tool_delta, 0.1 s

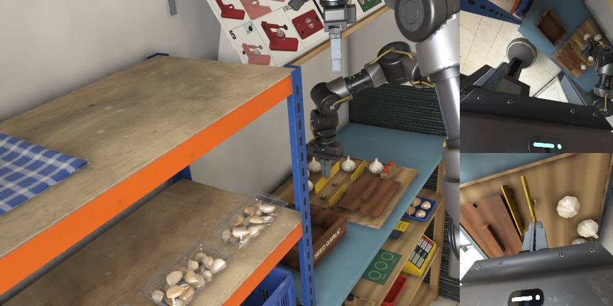R 222 872 1477, -1 100 0, -82 0 58, 2. L 199 348 1104, 0 100 0, 17 0 99, 110. Base. Camera 1811, -6 45 89, 99 12 0

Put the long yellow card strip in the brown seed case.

R536491466500499501498 L500499500
